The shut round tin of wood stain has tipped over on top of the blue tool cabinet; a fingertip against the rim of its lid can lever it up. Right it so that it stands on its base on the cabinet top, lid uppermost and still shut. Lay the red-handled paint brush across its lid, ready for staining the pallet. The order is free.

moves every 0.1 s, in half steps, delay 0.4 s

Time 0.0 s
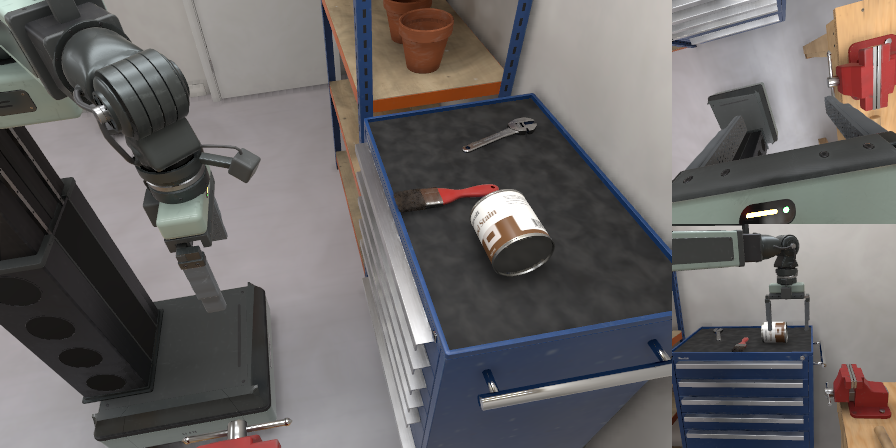C546 R453618344501600499516499401110e435551363

hold
R511500512496494502500
R528498529490482508500
R551496550484470513500
R569492562479462517500
R580488567475456519500
R587484567475456519500
R591482565476458517500
R592480561476460517500
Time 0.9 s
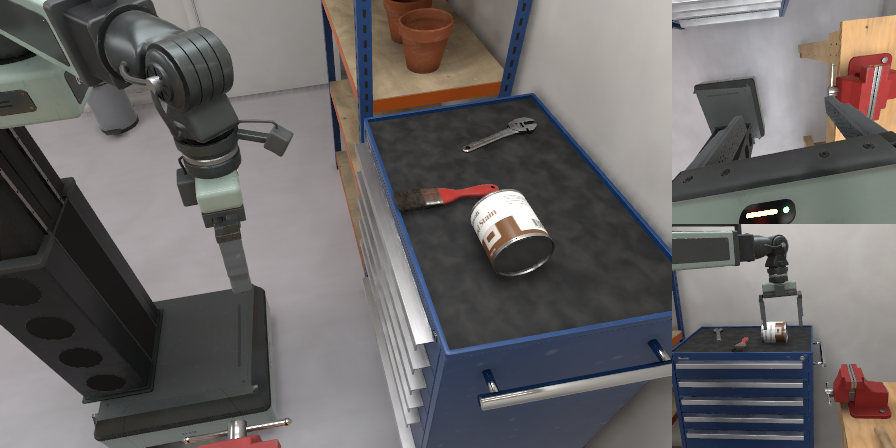C546 R463617354493599487535491407110e447551377

R594478557477460516500
R597476557480462515500
R598474558480462515500
R600472556480464515500
R598472555481466514500
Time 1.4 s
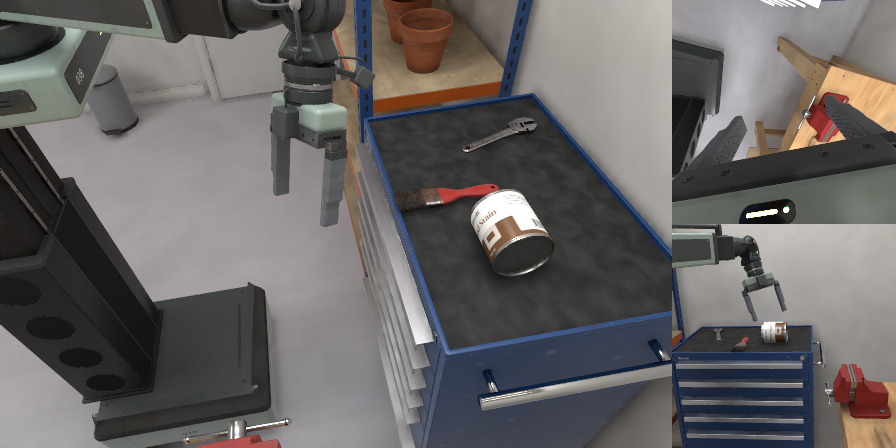C546 R487612371487591461570480431110e472551406

R598472555481466514500
R600472556482468512500
R601470557482468512500
R601470557482468512500
R600472556484470513500
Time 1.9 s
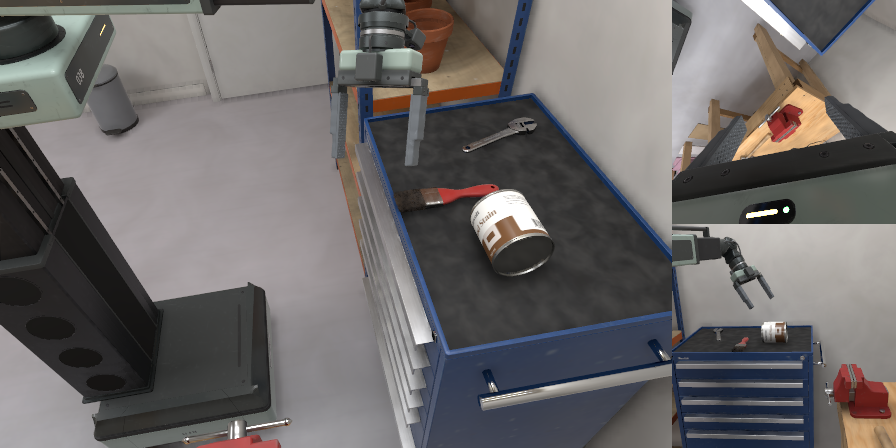C546 R511605385490581443589482459110e490551425

R598472558485472511500
R600472559483472510500
R601472562483470510500
R601472562485472511500
R585476553487476508500
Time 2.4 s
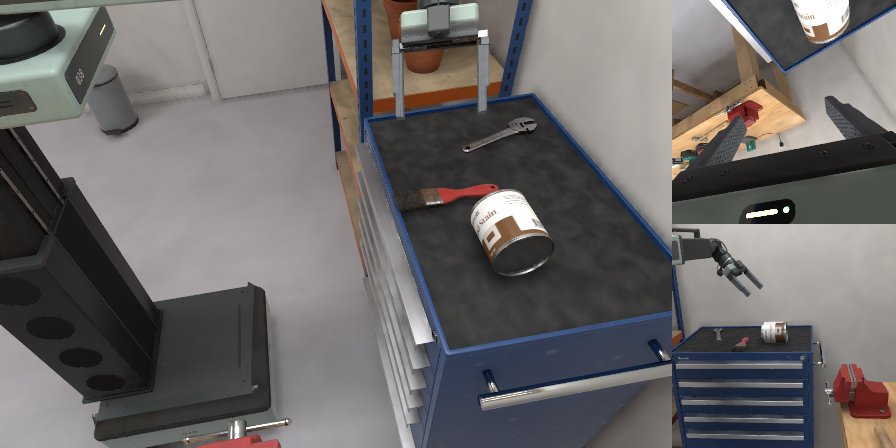C546 R537598401499570429599489488110e511551447

R565482543489482505500
R538488526493488503500
R516494509
R503498499500498500500
hold
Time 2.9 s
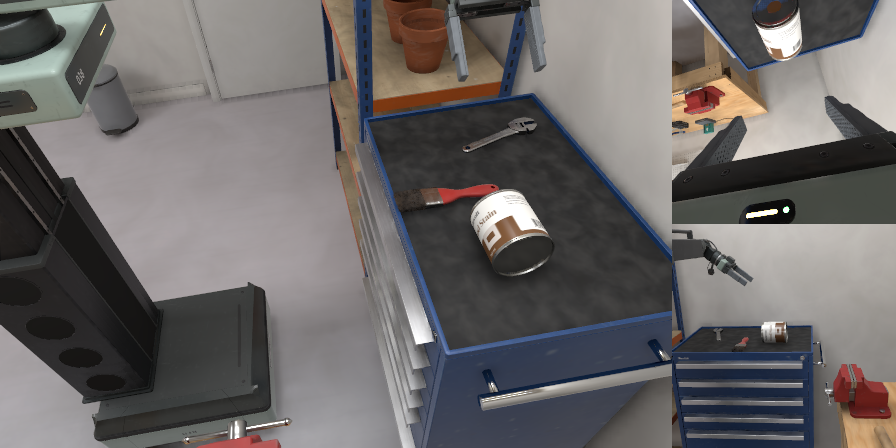C546 R562591417511560421599499512110e529551466

hold
R500502500
R500510500e500510500
R498520499e500522500
R498532499e500534500
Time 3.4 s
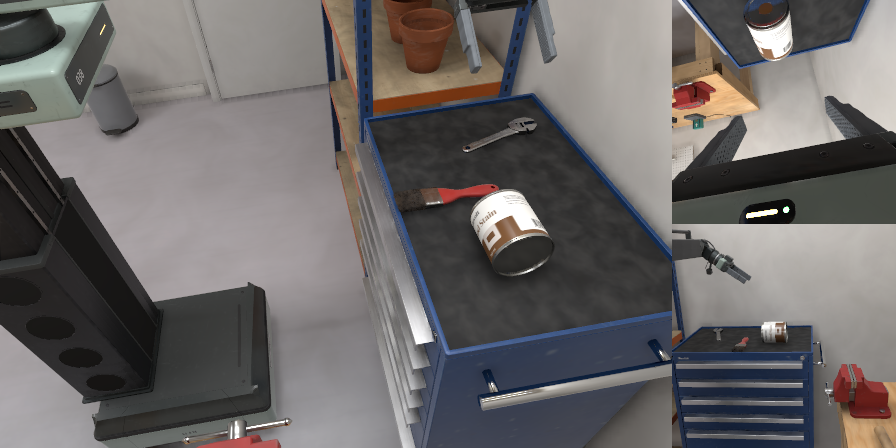C546 R566590420513559420599500516110e532551470

R500542500e500540500
R500550500e501544498
R500558500e501546496
R500554500e501544496
R500552500e501544498
R500550500e500544500
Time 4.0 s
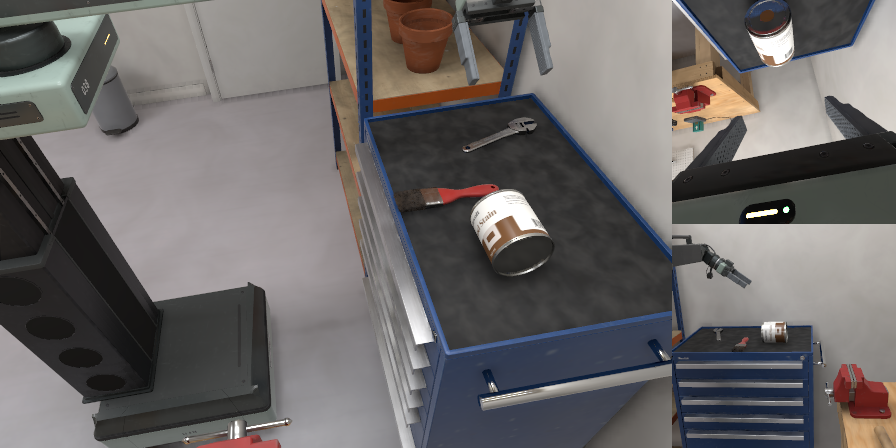C546 R566598420513559420599500516110e532560470

R500552500e501544498
R500550500e501544498
R500550500e500544500
R500548500e500544500
R500552500e501544498
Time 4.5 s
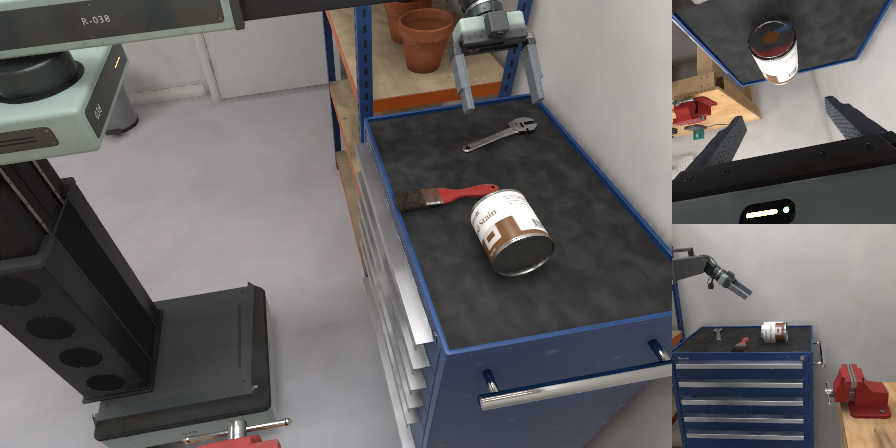C546 R566611420513560421599500516110e532572469

R500550500e500544500
R500548500e500544500
R500548500e500544500
R498552499e498544499
R498550499e500544500
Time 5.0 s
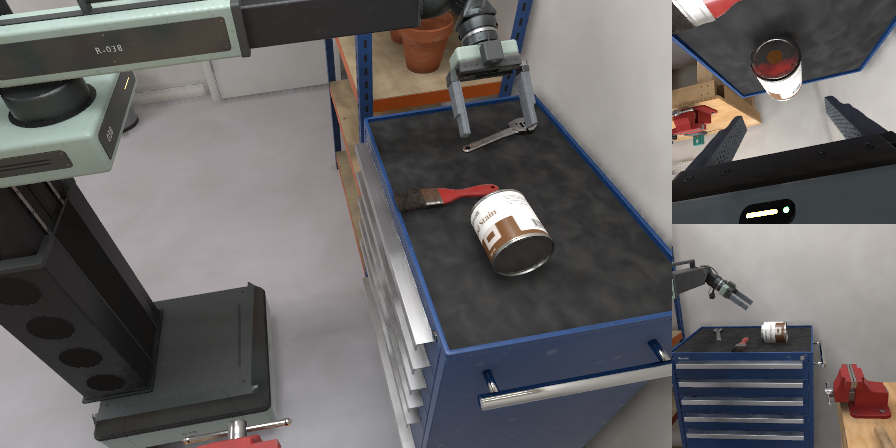C546 R566623420513560421599500516110e532582469

R500548500e500544500
R499548502e502544501
R500544500e501544503
R500536500e499544504
R500524500e501530503
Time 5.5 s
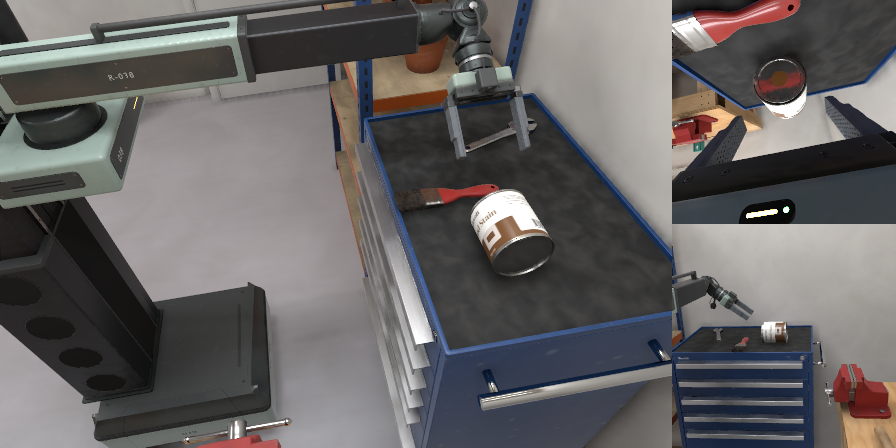C546 R566636419513560421599500516110e532597469

R500512500e500514500
hold
hold
R499500497
R500504486502500501500
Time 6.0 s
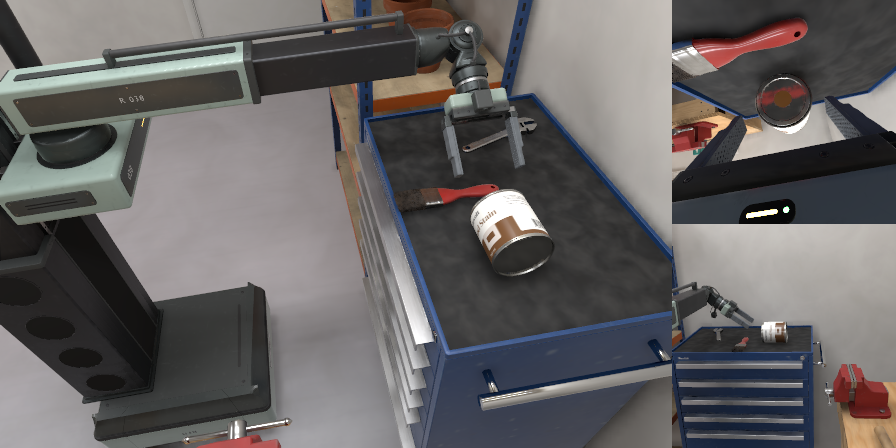C546 R566645420513559420599500516110e532606470

R503508471504500501500
R506512456507500500500
R507516447509500501500
R507520444511500502500
R507524444513500502500
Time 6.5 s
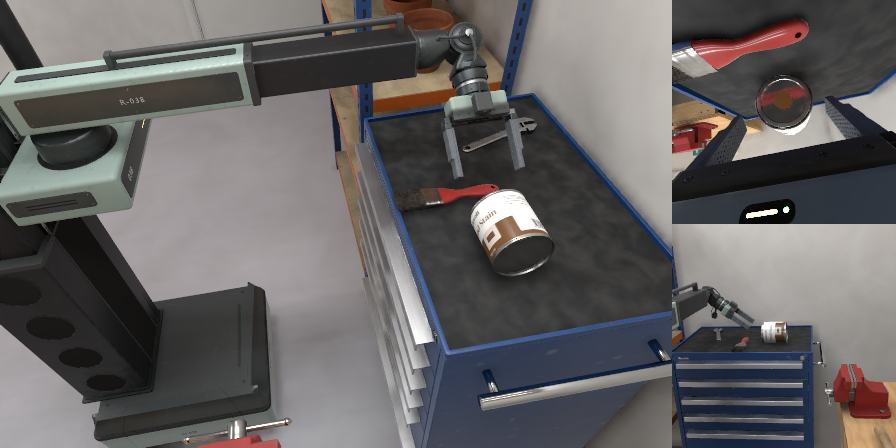C546 R566646418513559421599500516110e532606468

R505528450516500501500
R506534460520500502500
R504536473522500503500
R501532484520500502500
R502526494518500502500
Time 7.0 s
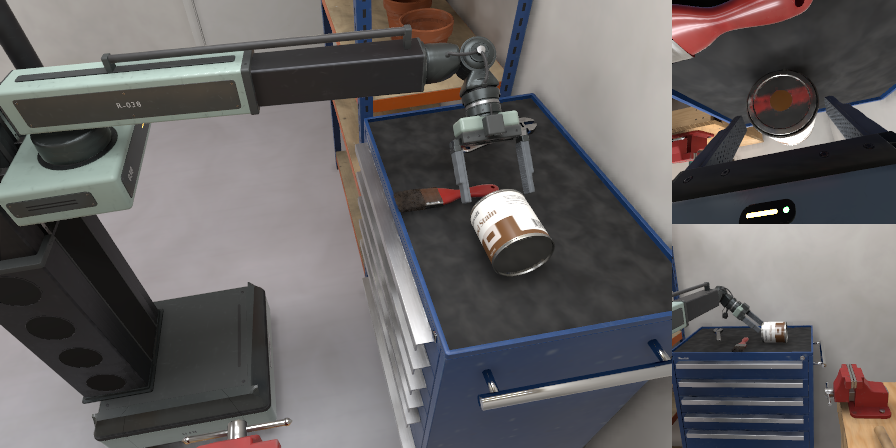C546 R568651405512566426599500516110e534606453

R501518498513500502500
R500510500
hold
hold
hold
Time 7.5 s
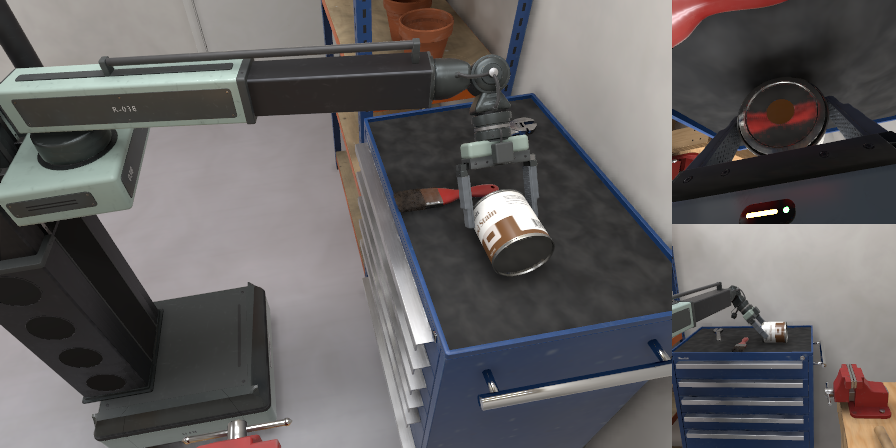C546 R569659398510579440599500516110e537606439

R500500500500500500460
R500500500500500500460
R500500500500500500460
hold
R500500500500500500490
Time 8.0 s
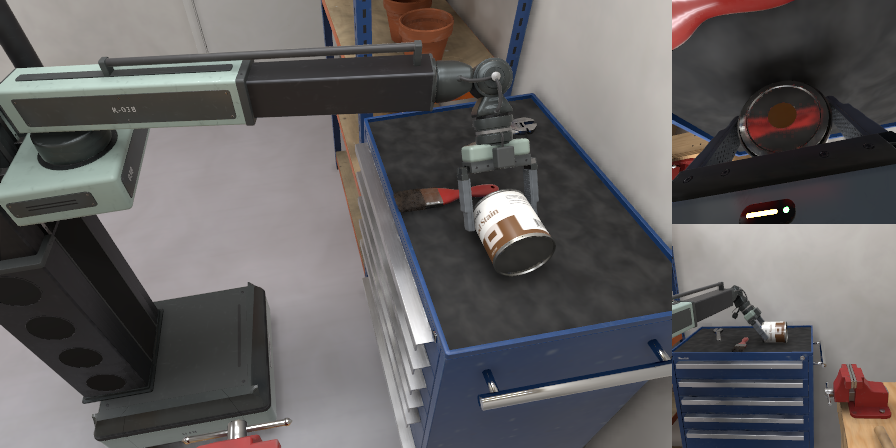C546 R569660398510580441599500516110e537606438

R500500500500500500490
R500500500500500500490
R500500500501500491500
R502500501502500482500
R503498499506500473500
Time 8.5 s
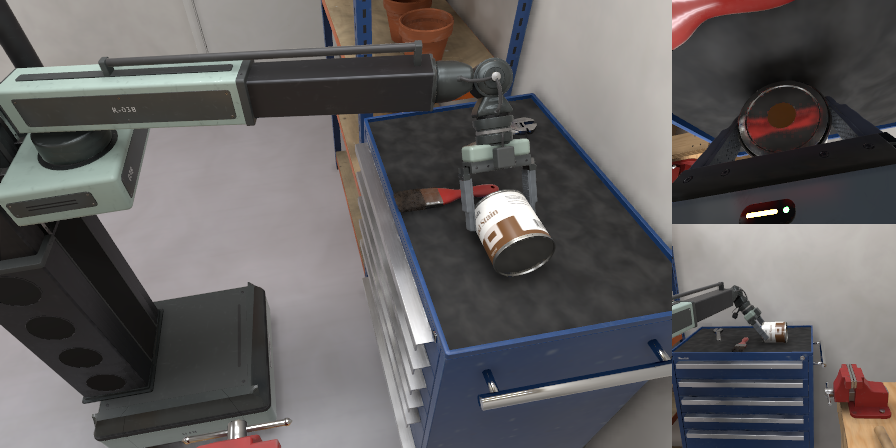C546 R569660398509580441599500516104e537606438

R506496499508500467500
R504494501510500464500
R504492501512500465500
R504490498515502467500
R505488496515502467500
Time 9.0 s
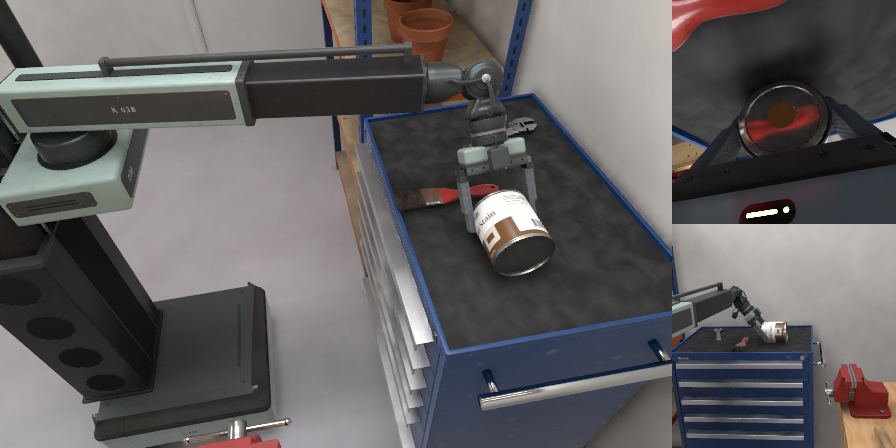C546 R569660398519580443598488515104e531606437

R504486498517504468500
R505486496519504469500
R505484496522506469500
R505484496523506470500
R505484493524506473500
